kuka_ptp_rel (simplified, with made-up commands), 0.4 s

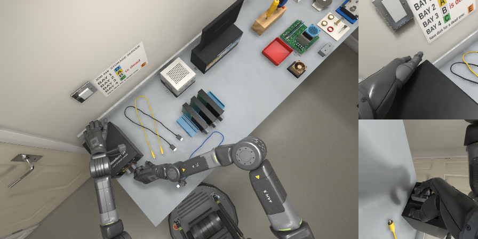R joints 96 11 -128 91 1 -15 47, 514 88 56, 68 14 -72, -20 98 0, 39, tips 15 19 125, 24 75 126, 7 73 124, -10 40 66, -21 39 59. L joints 60 14 -40 53 27 -46 26, 739 151 109, 30 -14 -94, -95 1 -30, 0, tips 65 -96 80, 23 -80 105, 5 -84 111, -13 -78 106, -32 -68 91. Torso joints 341. Base. Camera 420 -52 1069, 19 -12 -97, -54 -84 0

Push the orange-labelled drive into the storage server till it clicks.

R: PTP_REL {A1 -0.20, A2 -0.21, A3 0.02, A4 -1.50, A5 0.09, A6 1.22, A7 -0.11}
R: GRIP(42.9)
R: SET_middle({middle_x -1.0, middle_y 1.0, middle_z 0.0})
L: PTP_REL {A1 -1.41, A2 0.93, A3 0.10, A4 3.59, A5 -1.03, A6 -1.62, A7 1.54}
SET_base({forward -0.3, left 0.0, turn_left 0.00})
